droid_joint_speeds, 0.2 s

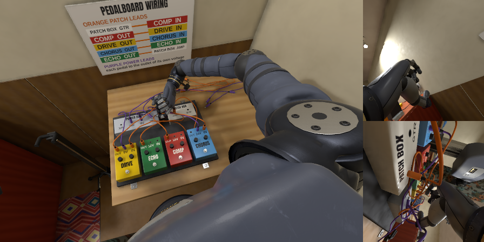R joints 62 43 -93 57 -26 87 -14, 504 -181 106, 24 88 -42, -96 27 1, 33, tips 16 14 109, 15 80 111, 6 43 74, -10 40 66, -22 39 59. L joints -1 65 -13 139 153 49 -98, 521 285 368, 86 0 -50, -50 0 -86, 33, tips 15 -13 110, 15 -80 110, 7 -43 74, -10 -40 66, -21 -39 60. Torso joints 795. Base. Head -36 58. Camera 106 -40 672, 43 -31 -85, -59 -81 0

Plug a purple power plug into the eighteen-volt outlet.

[0.00, 0.00, 0.00, 0.00, 0.00, 0.00, 0.00, 0.64, -0.005, -0.001, 0.005, 0.000, 0.000, 0.000, 0.000, 0.000, 0.000, 0.000, 0.000, 0.000, 0.000, 0.000, 0.000, 0.00, 0.00, 0.00, 0.00, 0.00, 0.00, 0.00, 0.65, 0.000, 0.000, 0.000, 0.000, 0.000, 0.000, 0.000, 0.000, 0.000, 0.000, 0.000, 0.000, 0.000, 0.000, 0.000, 0.000, 0.000, 0.000, 0.00, 0.00, 0.00]
